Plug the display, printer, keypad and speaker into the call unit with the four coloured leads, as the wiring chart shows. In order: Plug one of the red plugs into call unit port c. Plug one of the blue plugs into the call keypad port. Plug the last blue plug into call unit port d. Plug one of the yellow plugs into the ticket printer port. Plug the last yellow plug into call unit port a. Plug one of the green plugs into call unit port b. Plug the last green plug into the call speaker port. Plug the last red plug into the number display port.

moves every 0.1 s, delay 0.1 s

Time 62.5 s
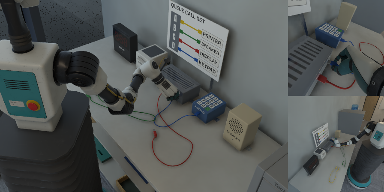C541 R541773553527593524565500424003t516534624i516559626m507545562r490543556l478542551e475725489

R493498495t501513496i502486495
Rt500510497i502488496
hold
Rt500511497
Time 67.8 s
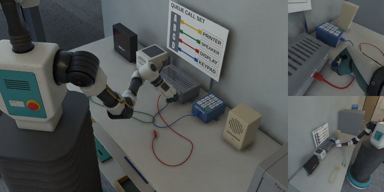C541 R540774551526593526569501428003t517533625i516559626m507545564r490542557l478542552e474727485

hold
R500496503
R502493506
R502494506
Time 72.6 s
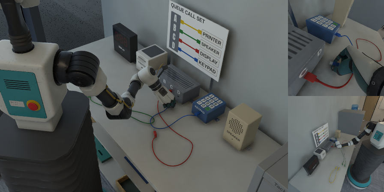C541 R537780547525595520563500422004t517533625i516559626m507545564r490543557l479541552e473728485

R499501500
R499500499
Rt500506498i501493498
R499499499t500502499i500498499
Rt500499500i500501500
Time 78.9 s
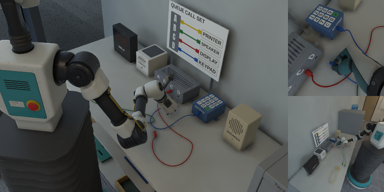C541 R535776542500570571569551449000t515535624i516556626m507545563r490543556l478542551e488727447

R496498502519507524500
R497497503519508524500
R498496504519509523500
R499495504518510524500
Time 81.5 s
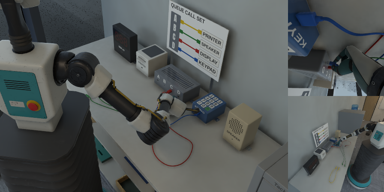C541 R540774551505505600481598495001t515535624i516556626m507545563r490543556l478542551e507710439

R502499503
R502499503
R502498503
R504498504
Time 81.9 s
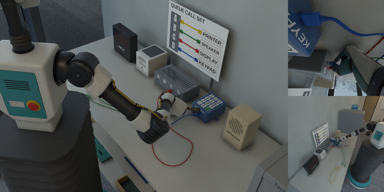C541 R541774552504506600481598495001t514535624i516556626m507545563r490543556l478542551e507711441

R504498505
Rt505515495
hold
hold
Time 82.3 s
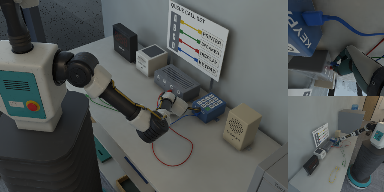C541 R542774553504506600481598495000t512536624i516557626m507545563r490543556l478542551e507711442

R499497500t507515495
R496497497
R493497496
R492498495
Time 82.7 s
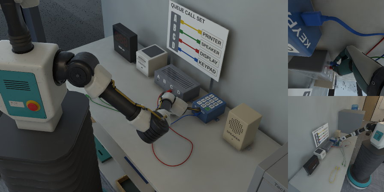C541 R542774552504506600481598495000t514535624i516557626m507545563r490543556l478542551e507711441

R493498497
R496498499
R498498500
hold
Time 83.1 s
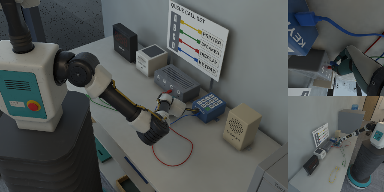C541 R540774551505506600481598495001t516535624i516557626m507545563r490543556l478542551e507710439

R499498501500500499500
R500499502500499496500
R500500503501497492500
R500500503501497490500
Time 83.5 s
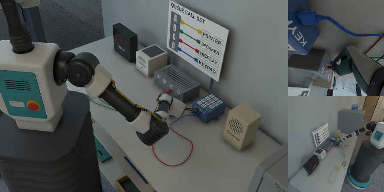C541 R540774551504505600485599495001t516535624i516557626m507545563r490543556l478542551e507711439

R499500503501497491500
R499499502500498494500
hold
hold
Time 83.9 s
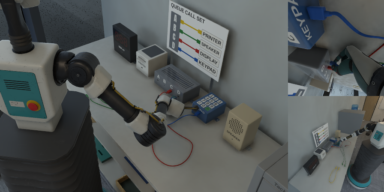C541 R540774552500504600496600496001t516535624i516557626m507545563r490543556l478542551e505713439

hold
R499498500
R500498500
R501498501
R502498503
R502498503
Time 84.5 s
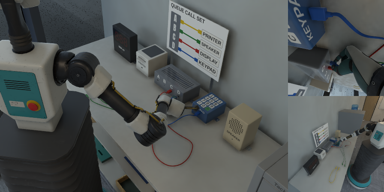C541 R541774552500504600496600496001t516535624i516557626m507545563r490543556l478542551e505713440

R502499503
R503499503t502515495
R503498504
R503497504
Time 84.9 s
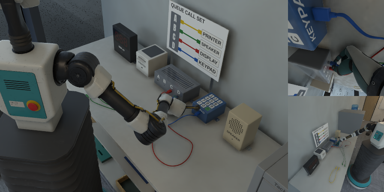C541 R542774553500504600496600496000t514535624i516557626m507545563r490543556l478542551e505713441

hold
Rt505515495
hold
Rt506518494i504479491
R502496504501501501500t507528488i506470484
R503495506t507530487i507467483
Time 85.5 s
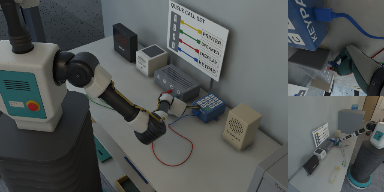C541 R542774553500504600496600496000t514535624i516557626m507545563r490543556l478542551e505713442

R505494507500500501500t507530486
R505493508500500501500
R506493508i507467482
R506493509501500500500
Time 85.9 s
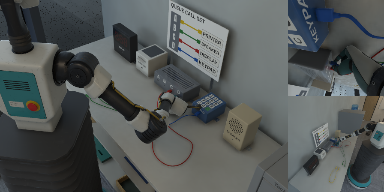C541 R543774554500505600493600495000t513537623i516557626m507545563r490543556l478542551e506713443

R507493510
R509493511t506529486
R509493512
R507493511
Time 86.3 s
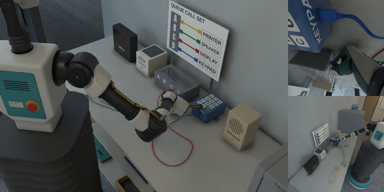C541 R545774554500505600492600495000t512538623i516558626m507545563r490543556l478542551e506713445

R507493510
R506493510
hold
hold
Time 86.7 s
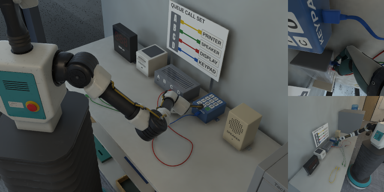C541 R545774555500505600491599495000t510539622i516558626m507545563r490543556l478542551e507713446

R500495505t504514495i503481493
R495498500t501500500i500499500
R495498500t500498500i500502500
R495498500t499496500i500504500
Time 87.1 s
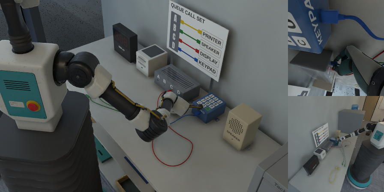C541 R545774554500504600492600496000t511537623i515559627m507545563r490543556l478542551e506713445

R495497500t500491500i499510499m500500502r500499502l500499501
Rt502489501i499509499m500497504r500496504l500499504
Rt503494501i499505499m500500505r500499505l500499503
Rt503498501i500500499m500500504r500499503l501499505
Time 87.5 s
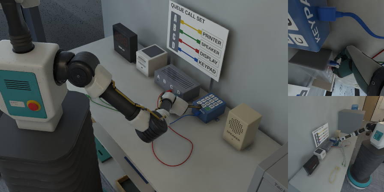C541 R544774554500504600493600496013t512527623i515568626m507543566r490541559l478540553e506713444

R499499499t502501501i500498500m500500503r500501505l500500503
R498499494m500500506l500500503
R496498487t501500500i500499500l500500502
R494495479t501500500r500500502
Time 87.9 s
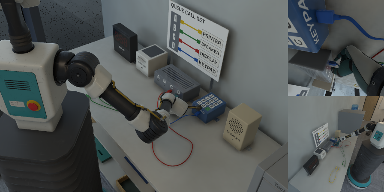C541 R544774553500504600493600496012t514527625i515567626m507543571r490541564l478540557e506712443

R493493475500500499500m499500502
R497493481501497494500r500499501l501500501
R501494490502494487500r500499501
R505493495503492479500l500499501
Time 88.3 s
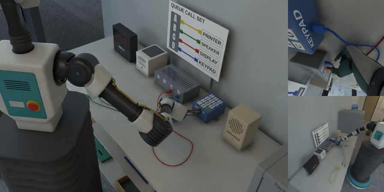C541 R542772544498503600499600497012t515527624i515566625m506543574r490541565l479540559e510706434

R506491494504490474500l500499501
R506488491506490472500
R506487488508492472500
R506486486509494477500
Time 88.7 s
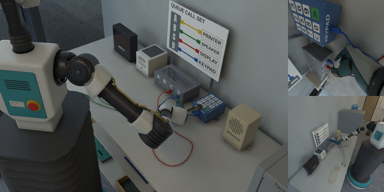C541 R545769541485500599535593506012t515527624i515566625m506543574r490540566l479539560e509705430

R505484487510496482500
R505483488511497485500
R501481489510496482500
R498478490509493477500
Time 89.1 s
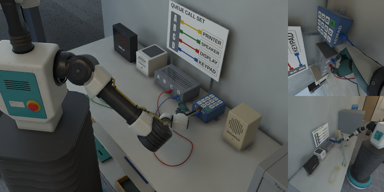C541 R548762534475490596561576523012t515527624i515566625m506543574r490540566l479539560e509703425

R493477493507490474500
R488479495506487473500
R484481497505486473500
R481484497505485474500
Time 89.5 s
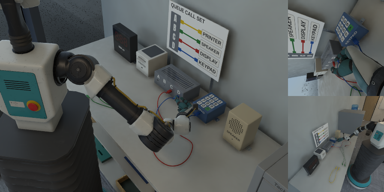C541 R545755532458494591578549539012t515527624i515566625m506543574r490540566l479539560e510701424

R478484498505484474500
R476487497505484474500
R474489496505483475500
R473491495504482476500
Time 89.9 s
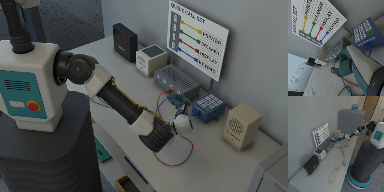C541 R535751530439508579579515559012t515527624i515566625m506543574r490540566l479539560e510699422

R471493493504480476500
R470495491505480477500
R469498489505479479500
R468500487504477480500
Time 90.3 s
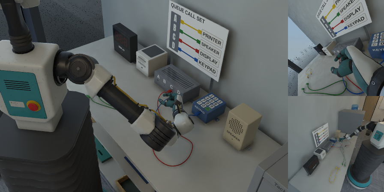C541 R523750526425528560559486579012t515527624i515566625m506543574r490540566l479539560e511698422

R468502483503476480500
R470504480503476481500
R471506478503475483500
R473508475502473484500
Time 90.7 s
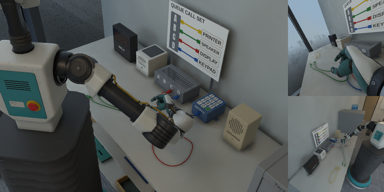C541 R510752518420548535522469593012t515527624i515566625m506543574r490540566l479539560e513695422

R476509472502472485500
R480510469501473486500
R483510466500472487500
R488510465499472488500
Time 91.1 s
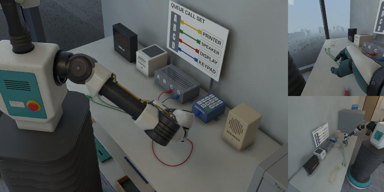C541 R499759502426567501472467590012t515527624i515566625m506543574r490540566l479539560e515692424

R493509463499471488500
R496508462498471489500
R501507460497470490500
R506505460496470491500
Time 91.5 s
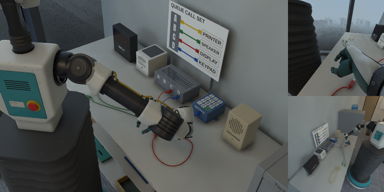C541 R498764484444577471433477570012t515527624i515566625m506543574r490540566l479539560e518688426

R511502461496470492500
R516499461495470492500
R521496462494470493500
R525492464493470494500
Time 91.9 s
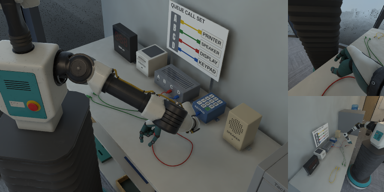C541 R506765466471580447407490535012t515527624i515566625m506543574r490540566l479539560e522683430

R524490472494474496500
R520490480495480498500
R513492489497488499500
R505495496498495499500
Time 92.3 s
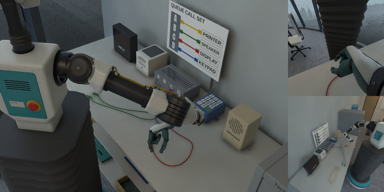C541 R515762456491577437400495508012t515527624i515566625m506543574r490540566l479539560e524680432

R500497499
hold
hold
B503502505
B511507517
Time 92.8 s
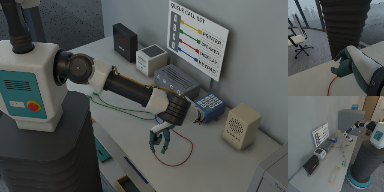C541 R516762456493576435400495506012t515527624i515566625m506543574r490540566l479539560e524679433

B521514532
B530521547
B538527559
B542530566
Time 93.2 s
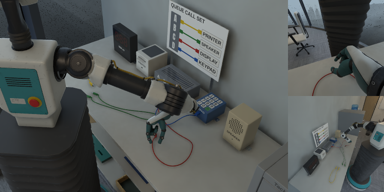C541 R512762474498576435400495497012t515527624i515566625m506543574r490540566l479539560e521680453

B543532569
B542531567
B538527560
B531522550
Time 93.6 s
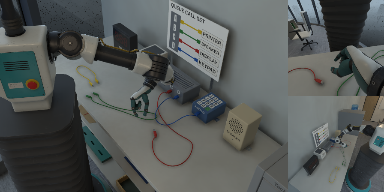C541 R494762516511576436403495477012t515527624i515566625m506543574r490540566l479539560e509679496

B522516536
B512508520
B506502509
B509501511
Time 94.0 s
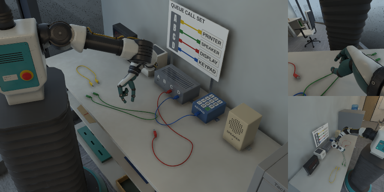C541 R480762537519576437406496466012t515527624i515566625m506543574r490540566l479539560e498679519

B519503523
B529506536
B537509546
B543510554
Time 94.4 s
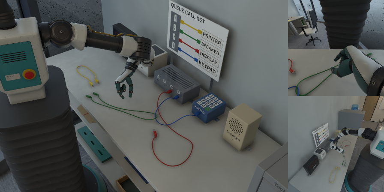C541 R473762553523576440409495459012t515527624i515566625m506543574r490540566l479539560e488680542

B546511558
B547511560
B545510557
B540509552
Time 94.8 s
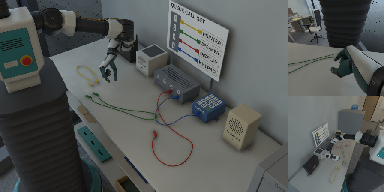C541 R453762584533576444417495445012t515527624i515566625m506543574r490540566l479539560e473679571

B534508544
B527506534
B518504522
hold
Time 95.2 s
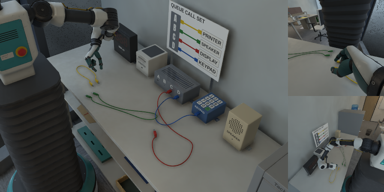C541 R432762608540576449425495434012t515527624i515566625m506543574r490540566l479539560e454679597

hold
hold
hold
R497498501
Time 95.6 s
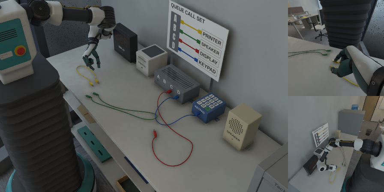C541 R430762609541576450426495433012t515527624i515566625m506543574r490540566l479539560e452679600

hold
hold
hold
hold
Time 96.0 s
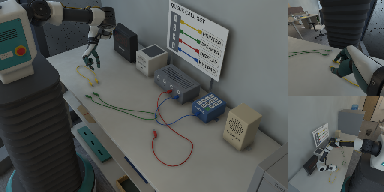C541 R430762610541576449426495433012t515527624i515566625m506543574r490540566l479539560e452680600

R497498501499505502500
R494498504498510504500
R491498506497515506500
R490497507496519508500
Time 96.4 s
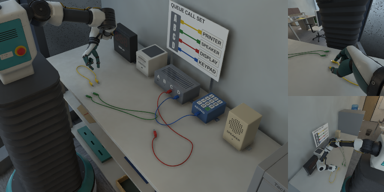C541 R428762611533576444420491441012t515527624i515566625m506543574r490540566l479539560e452682598

R489498508496521509500
R490498508496520509500
R491498506497516507500
R493498503498511505500
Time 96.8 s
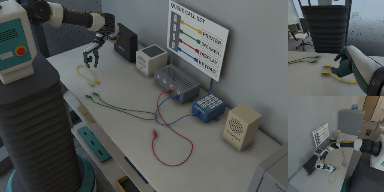C541 R424761614505575434409477467012t515527624i515566625m506543574r490540566l479539560e451688595

R495498501499506502500
hold
R499498500
R499498500500500500500
